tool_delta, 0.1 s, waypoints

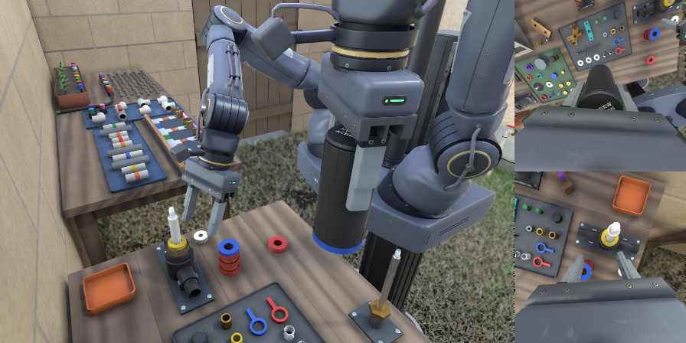R -116 427 504, -26 92 -30, -78 -1 63, 62. L 95 185 287, 0 100 0, -13 0 99, 57. Base. Camera 556, 0 52 85, 100 0 0

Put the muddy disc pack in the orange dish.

R520522522500515503500 L500499500500500500490 B501501500
